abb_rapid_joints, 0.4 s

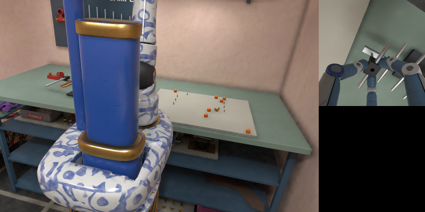R joints -4 14 17 122 -4 46 -63, 403 122 138, -2 1 -100, 6 100 1, 25, tips 0 -16 146, 19 11 146, -19 11 146. Torso joints 533. Base. Camera -657 -236 500, 89 20 -41, 24 -97 6
MoveAbsJ [-3.9,13.9,16.8,121.7,-4.2,45.9,-63.1], vmax, fine, tool0;
g_MoveTo 24.5;
Set_thumb [0.0,-16.3,146.0];
Set_index [19.5,10.8,146.1];
Set_middle [-19.4,10.9,146.0];
Set_torso [532.6];
Set_base [0.0,0.0,0.0];

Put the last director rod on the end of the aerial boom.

MoveAbsJ [-3.9,14.3,16.6,123.1,-4.5,44.0,-63.1], vmax, fine, tool0;
g_MoveTo 9.7;
Set_thumb [0.0,-5.6,141.0];
Set_index [3.5,2.7,138.1];
Set_middle [-3.5,2.8,138.1];
Set_base [0.0,-0.2,0.0];
